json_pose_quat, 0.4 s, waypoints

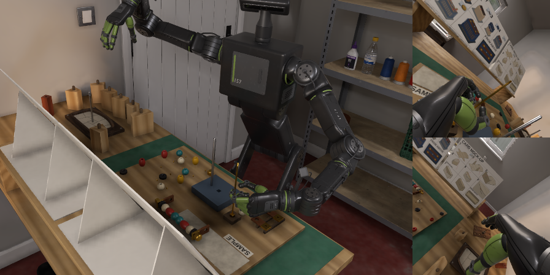R 417 -364 402, 0 0 -100, 100 0 0, 96, tips 15 -12 123, 21 106 124, 4 106 125, -13 107 122, -28 104 102. L 561 255 132, -3 -100 -4, -100 3 -1, 11, tips 17 -28 106, 17 -65 108, 6 -43 74, -10 -40 66, -22 -39 59. Base. Camera 1345 712 817, -70 -51 -50, -61 79 5
{"right": {"position": [0.417, -0.364, 0.402], "rotation": [0.001, -0.707, -0.707, 0.001], "gripper": 0.096, "thumb": [0.015, -0.012, 0.123], "index": [0.021, 0.106, 0.124], "middle": [0.004, 0.106, 0.125], "ring": [-0.013, 0.107, 0.122], "little": [-0.028, 0.104, 0.102]}, "left": {"position": [0.561, 0.255, 0.132], "rotation": [0.494, 0.499, -0.519, 0.488], "gripper": 0.011, "thumb": [0.017, -0.028, 0.106], "index": [0.017, -0.065, 0.108], "middle": [0.006, -0.043, 0.074], "ring": [-0.010, -0.040, 0.066], "little": [-0.022, -0.039, 0.059]}, "base": [0.000, 0.000, 0.000]}

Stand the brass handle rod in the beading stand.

{"right": {"position": [0.418, -0.364, 0.402], "rotation": [0.001, -0.707, -0.707, 0.002]}, "left": {"position": [0.561, 0.254, 0.131], "gripper": 0.003, "thumb": [0.018, -0.033, 0.106], "index": [0.018, -0.058, 0.108], "middle": [0.006, -0.043, 0.075], "ring": [-0.010, -0.040, 0.067], "little": [-0.021, -0.039, 0.060]}}
